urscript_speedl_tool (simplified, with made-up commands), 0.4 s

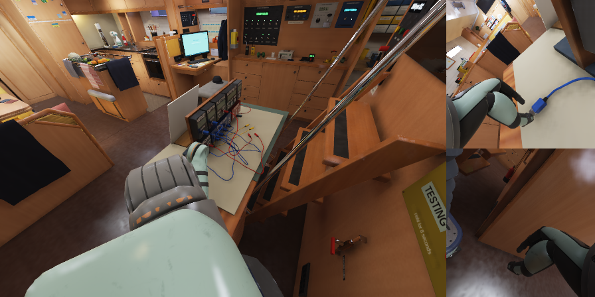R 264 879 -328, 0 100 0, 79 0 61, 13, tips 13 22 105, 13 57 105, 6 37 62. L -208 592 456, -1 100 -1, 98 0 -22, 13, tips 13 -22 105, 13 -57 106, 5 -36 62. Base. Head 62 42. Camera 1468, -3 68 73, 100 4 0

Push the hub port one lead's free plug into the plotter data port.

right: speedl(in_tool([0.000, 0.000, 0.000, 0.00, 0.00, 0.00]), a=5)
right: rq_move(215)
right: set_thumb([0.000, 0.000, 0.000])
right: set_index([0.000, 0.000, 0.000])
right: set_middle([0.000, 0.000, 0.000])
left: speedl(in_tool([-0.001, -0.003, 0.002, -0.01, 0.02, -0.04]), a=5)
left: rq_move(215)
left: set_thumb([0.000, 0.000, 0.000])
left: set_index([0.000, 0.000, 0.000])
left: set_middle([0.000, 0.000, 0.000])
set_base([0.000, 0.000, 0.000])
set_head([0.00, 0.00])
